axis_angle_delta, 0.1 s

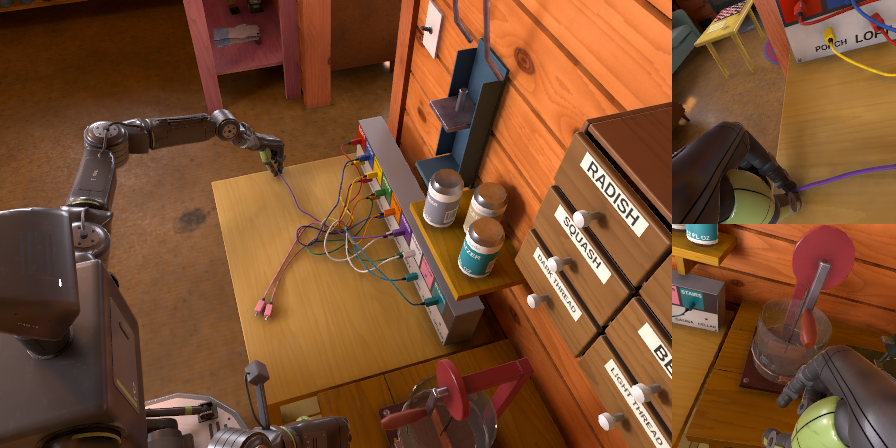R 394 -213 255, 9 36 -93, 97 -24 0, 12, tips 15 28 125, 15 65 125, 6 44 74, -10 41 66, -22 39 59. L 484 597 16, 10 -24 -97, -92 -40 0, 0, tips 15 -39 126, 17 -53 126, 6 -44 75, -10 -40 67, -21 -39 60. Base. Camera 326 -481 1125, 19 59 -78, 96 -29 1

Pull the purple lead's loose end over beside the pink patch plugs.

right position: 0.0 0.0 0.0; rotation: -0.90 0.44 0.03 0.1; gripper: 1.2; thumb: 0.0 -0.1 0.0; index: -0.1 0.1 0.0; middle: 0.0 0.0 0.0; ring: 0.0 0.0 0.0; little: 0.0 0.0 0.0
left position: 0.0 0.0 -0.1; thumb: 0.0 -0.7 -0.1; index: 0.1 0.5 -0.1; middle: 0.0 0.0 0.0; ring: 0.0 0.0 0.0; little: 0.0 0.0 0.0
base: 0.0 0.0 0.0
